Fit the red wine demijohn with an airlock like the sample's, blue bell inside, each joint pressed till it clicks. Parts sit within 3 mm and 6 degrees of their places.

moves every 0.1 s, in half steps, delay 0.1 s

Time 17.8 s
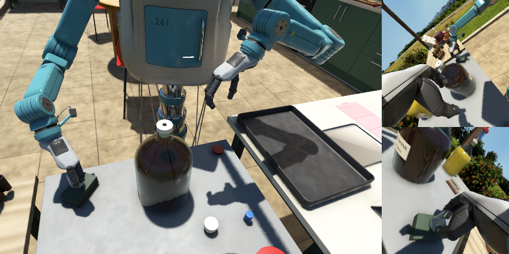C542 R425646350500600500567500426031t515523624i522568625m504569625e394589436 L529588381500600500582500558060t515491625i522416625m504415626e611559426

R504450501e492496500
R508434500500498500500
R521418501500496500500
R535408501500494500500
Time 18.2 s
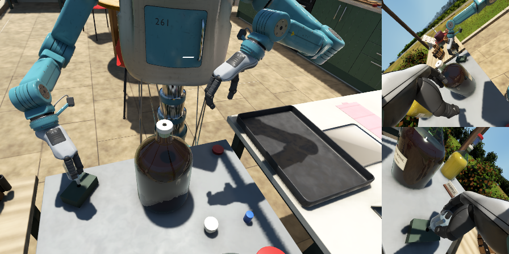C542 R427634350500600499568500426031t515523624i522568625m504568625e392588436 L529588381500600500582500558060t515491625i522416625m504415626e611559425

R547404504502494499500
R553402505502492499500
R555402504500492500500
R559404503499492498500
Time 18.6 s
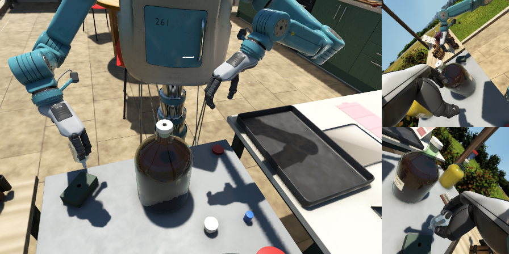C542 R437614351500600500571500430031t515523624i522568625m504568625e391585431 L529588381500600500582500558060t515491625i522416625m504415626e611559425

R561408504501494498500
R566408505502494499500e534486439
R568410505500492500500t504533488m500487496
R571412504500492500500
